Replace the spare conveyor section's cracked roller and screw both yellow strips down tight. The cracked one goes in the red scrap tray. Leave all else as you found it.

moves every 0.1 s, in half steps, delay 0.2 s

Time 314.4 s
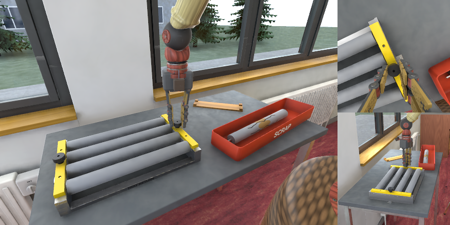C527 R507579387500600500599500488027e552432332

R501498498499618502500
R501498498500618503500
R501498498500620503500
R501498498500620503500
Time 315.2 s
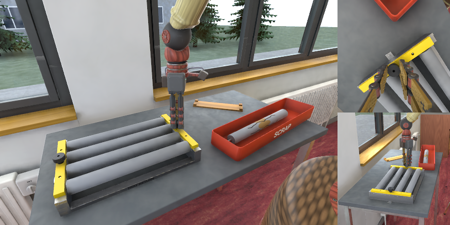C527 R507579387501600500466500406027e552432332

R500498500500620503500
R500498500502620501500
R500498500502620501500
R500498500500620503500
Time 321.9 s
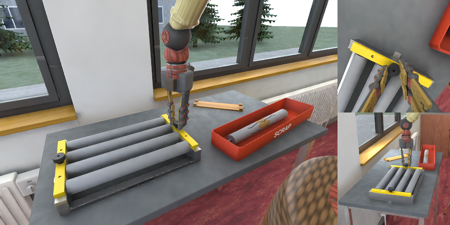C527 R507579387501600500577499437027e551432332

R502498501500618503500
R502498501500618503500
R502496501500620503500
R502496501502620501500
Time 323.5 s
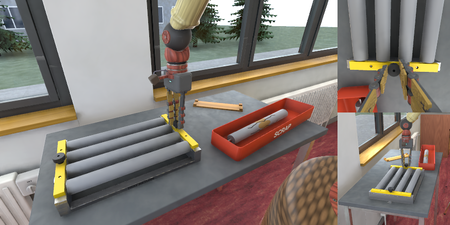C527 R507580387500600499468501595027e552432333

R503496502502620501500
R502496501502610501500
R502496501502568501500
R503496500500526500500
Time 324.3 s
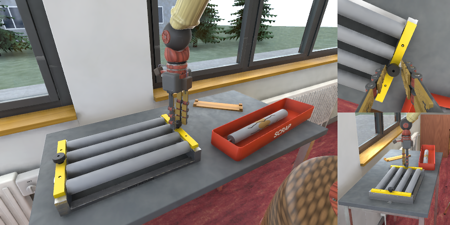C527 R507580387500600500562500579037e552432332

hold
R503498500500450500500
R503498500500400500500
R503496500500382500500
R503496500500380500500
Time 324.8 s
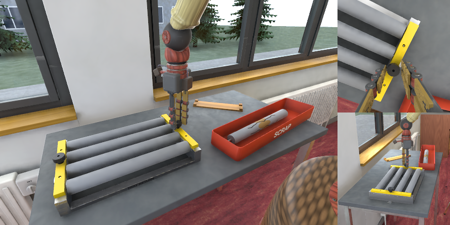C527 R507580387500600500550500587037e552432332

R503496500500380500500
R503498500500382500500
R503498500501382498500
R503496500501380498500
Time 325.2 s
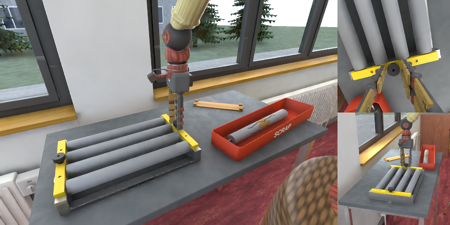C527 R507580387500600500453500588037e552432332

R501496498500380500500
R501496498500380500500
R503498500500382500500
R503498500500382500500
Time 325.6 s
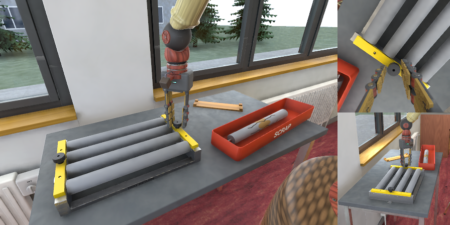C527 R507580387500600500404500529037e552432332

R503498500500380500500
R503496500501380498500
R503496500501382498500
R503496500500382500500
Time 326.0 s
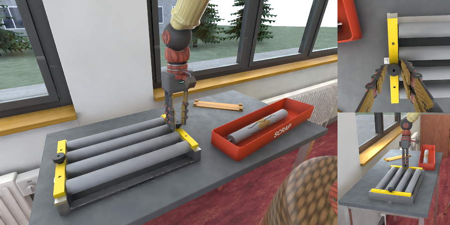C527 R507580387500600500425500434037e552432332

R503498500500380500500
R502498501500380500500
R501498498501380498500
R503496500501382498500
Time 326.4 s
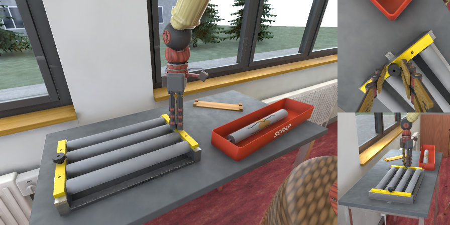C527 R507580387500600500493500400037e552432332

R503496500500382500500
R503496500500380500500
R503498500500380500500
R501498498500382500483
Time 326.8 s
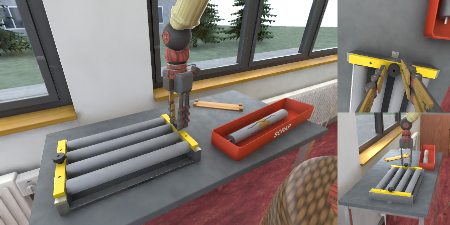C527 R507580387500600500581500441037e552432332

R501496498500382500500
R503496500502388501500
R503496500502430501500
R503498500500476500500
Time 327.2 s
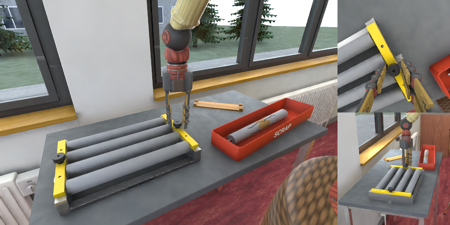C527 R507580387500600500599500515037e552432332

hold
hold
hold
R503496500500500500490
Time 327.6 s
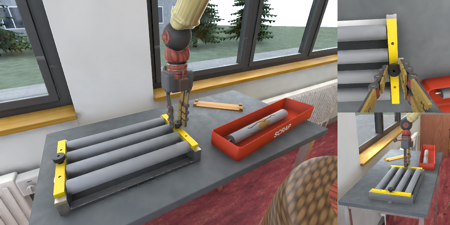C527 R506580387500600500589500545027e552432332

hold
hold
R504496501500550500500
R504496501500600500500
R504496501500618500500
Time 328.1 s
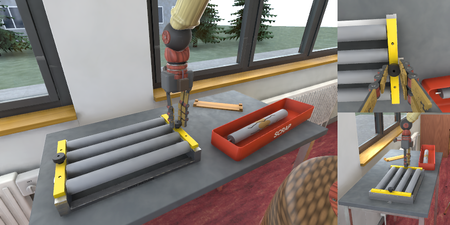C527 R506580387500600500589500545027e552432332

R503496500499620502500
R503496500499620502500
R503496500499618502500
R503496500500618503500
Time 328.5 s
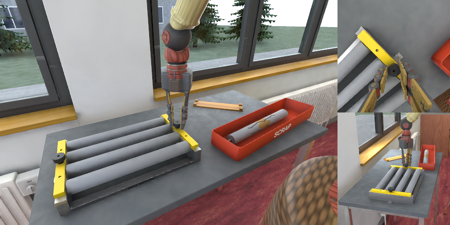C527 R507580387500600500594500466027e552432332

R503496500500620503500
R503496500500620503500
R503496500500620503500
R502496501500620503500
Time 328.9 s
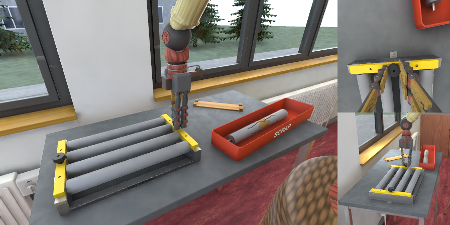C527 R507580387501600500532500405027e551432332

R502496501500618503500
R502496501500618503500
R502496501502620501500
R502496501502620501500
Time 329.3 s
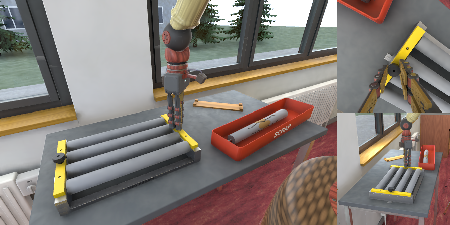C527 R507580387500600500437500422027e552432332

R502496501500620503500
R502496501500620503500
R502496501502618501500
R502496501502618501500
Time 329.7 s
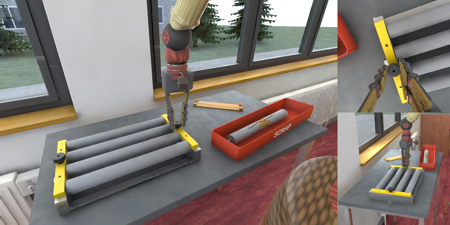C527 R507580387500600499400501502027e551432332

R503496502502620501500
R503496502502620501500
R503496502502618501500
R503496502502618501500
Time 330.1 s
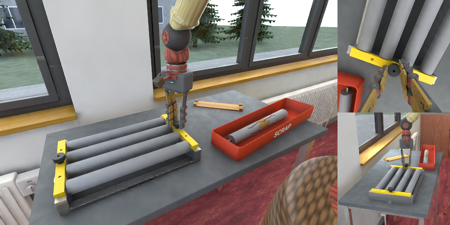C527 R507580387501600499430501572027e551432333

R503496502502620501510
R503496502502620501500
R503496502502610501500
R504496501502570501500
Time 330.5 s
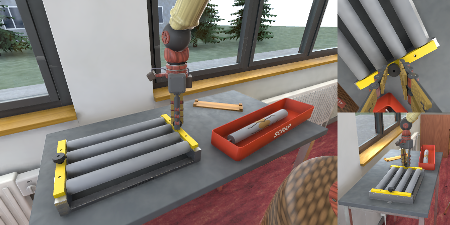C527 R506580387500600499513501599027e551433333

hold
hold
hold
R501498498500500500500
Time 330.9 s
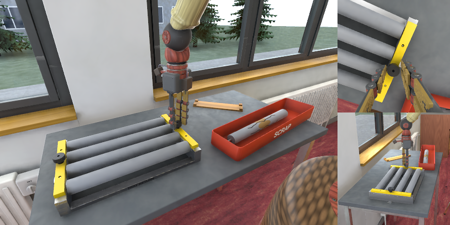C527 R507580387500600500562500579037e552432332

hold
hold
hold
R503498500500450500500
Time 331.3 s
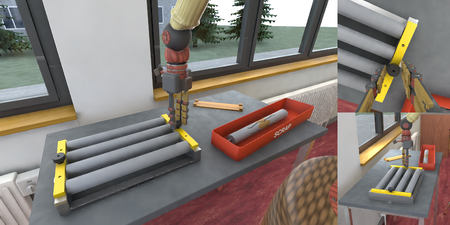C527 R507580387500600500562500579037e552432332

R503498500500400500500
R503496500500382500500
R503496500501382498500
R503496500501380498500
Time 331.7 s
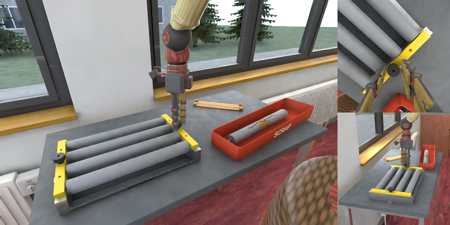C527 R507580387500600500518500598037e552432332

R503498500500380500500
R503498500500382500500
R503496500500382500500
R503496500500380500500
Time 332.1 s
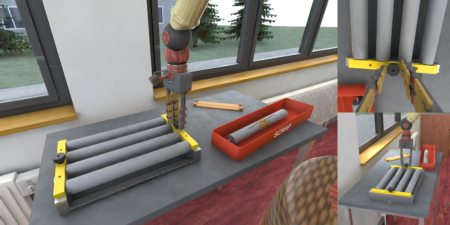C527 R507580387500600500435500576037e552432332

R503496500501380498500
R503498500501382498500
R503498500500382500500
R503498500500380500500
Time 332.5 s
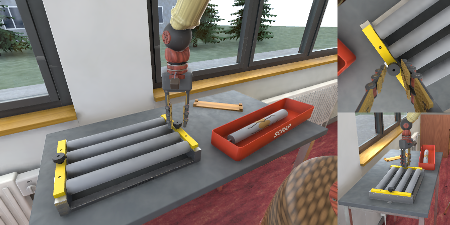C527 R507580387500600500400500496037e552432332

R503496500501380498500
R503496500501382498500
R501496498500382500500
R501498498500380500500
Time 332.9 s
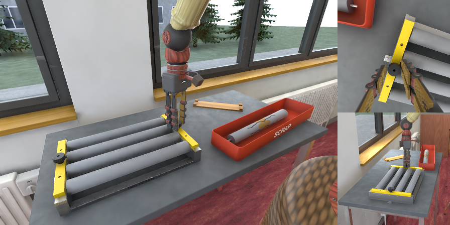C527 R507580387500600500441500419037e552432332

R503498500501380498500
R503498500501382498500
R503496500500382500482
R503496500500380500500
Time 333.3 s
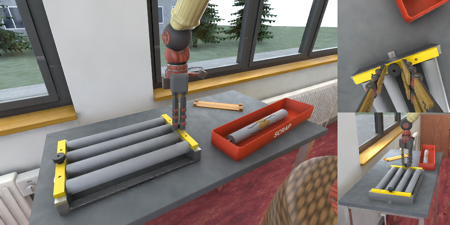C527 R507580387500600500526500404037e552432332

R503496500500388500500
R501498498500430500500
hold
hold
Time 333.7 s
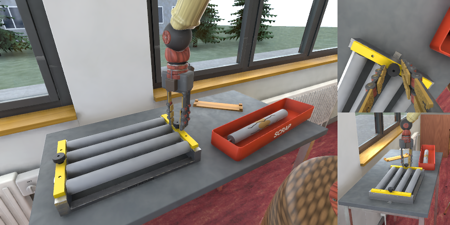C527 R507580387500600500589500454036e552432332

R503496500
hold
hold
R502496501502548501500
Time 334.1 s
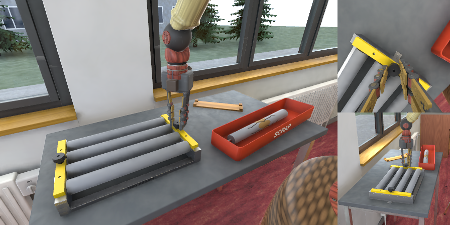C527 R507580387500600500591500458027e552432333

R502496501500598500500
R502496501500616500500
R502496501502616501500
R502496501500618503500
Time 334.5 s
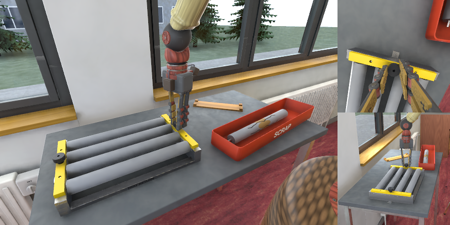C527 R507580387500600500562500421027e551432333

R502496501500618503500
R502496501500616503500
R502496501500616503500
R502496501500618503500
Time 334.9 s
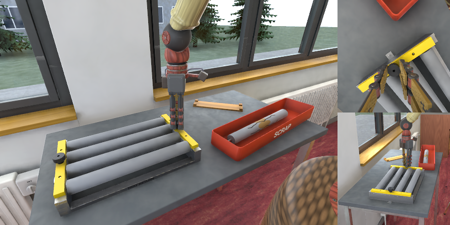C527 R507580387500600500468500405027e551433333

R502496501500618503500
R502496501500618503500
R502496501500618503500
R502496501500618503500
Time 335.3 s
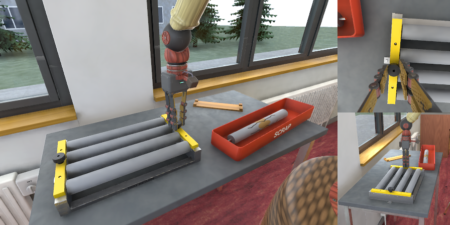C527 R507580387501600500411500454027e551433333

R502496501500620503500
R502496501500620500500
R502496501500620500500
R503496502502622501500
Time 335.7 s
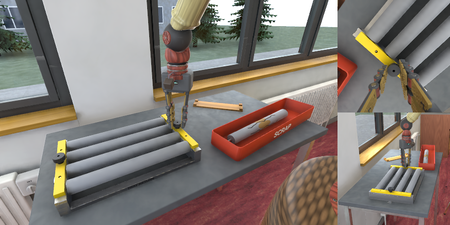C527 R507580387500600500408500539028e552432333

R502496501500620503500
R502496501500620503500
R502496501500614500500
R502496501500572500500
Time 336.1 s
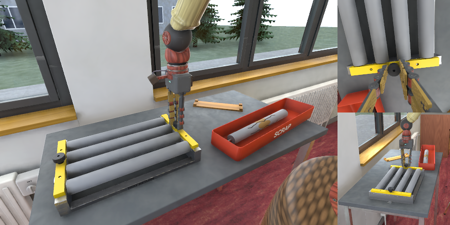C527 R507580387500600500482500598028e552432333

hold
R502496501500506500500
hold
R503496502502502501490
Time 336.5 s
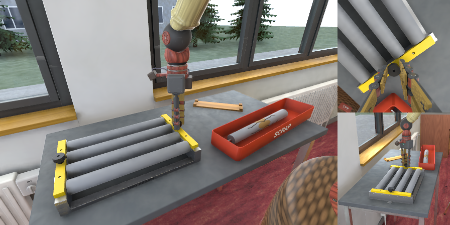C527 R507580387500600500513500599027e551433333

hold
hold
R502496501502530501500
R502496501502560501500
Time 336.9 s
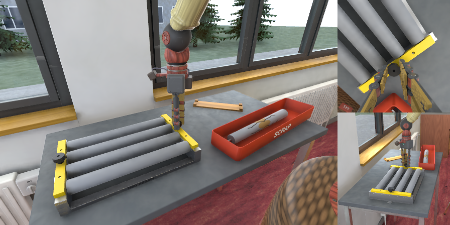C527 R507580387500600500514500599027e551433333

R502496501500572500500
R504496501499568502500
R503496500502546501500
hold
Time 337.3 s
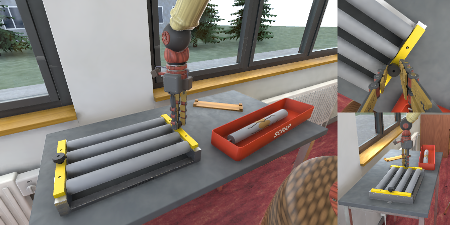C527 R506580387500600499551500586028e551433333

hold
hold
R502496501500502500515
hold
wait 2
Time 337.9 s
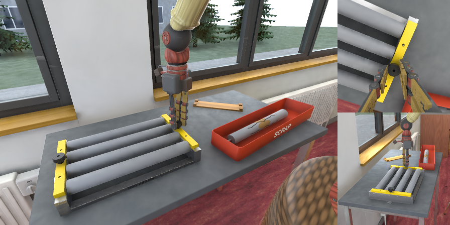C527 R507580387500600500562500578027e551433333

hold
hold
R504498498
hold
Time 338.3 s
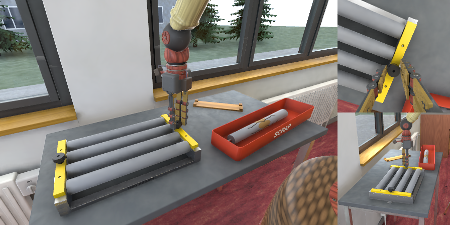C527 R506580387500600500563500578041e551433332

hold
hold
hold
R503486500
R504472498500500500540
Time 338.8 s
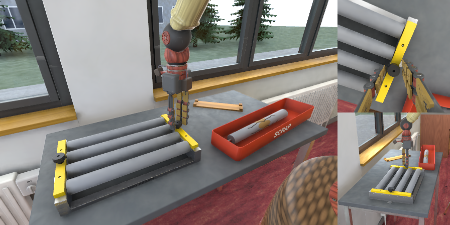C527 R507580387500600500563500578042e551432332

R505448496500500500540
R507428493500500500540
R521414478500500500540
R536410459500500500539
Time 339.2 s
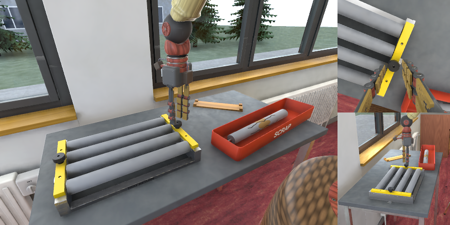C527 R507573387500600500563500578043e554430330

R548414443
R553426439
R542450451
R526472470
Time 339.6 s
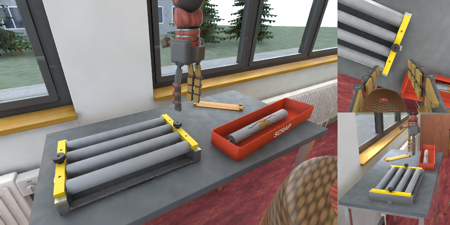C527 R516553375500600501563499578079e569418311

R511490488
hold
hold
hold
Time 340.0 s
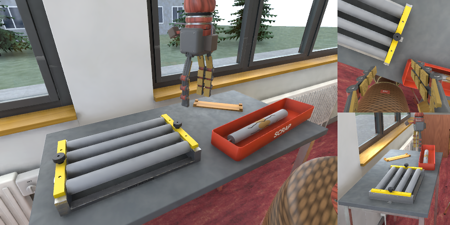C527 R519549372500600501563499578085e572416307

hold
hold
hold
hold
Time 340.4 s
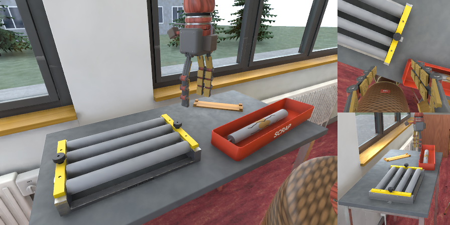C527 R519549371500600500563500578085e572416307

hold
hold
hold
hold
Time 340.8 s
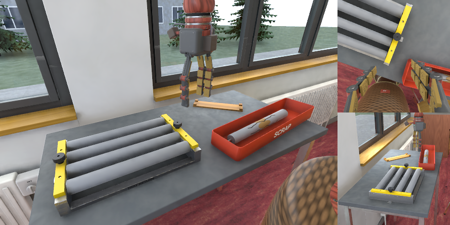C527 R519549371500600500563500578085e572416307

hold
hold
hold
hold
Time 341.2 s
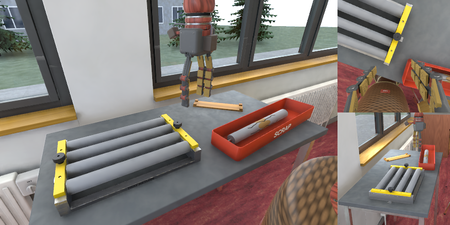C527 R519549371500600500563500578085e572416307

hold
hold
hold
hold
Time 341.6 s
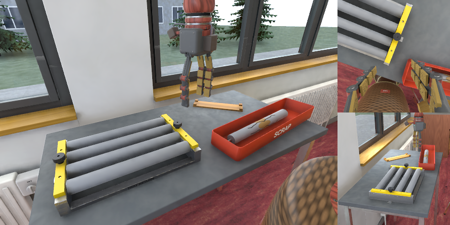C527 R519549371500600500563500578085e572416307

done
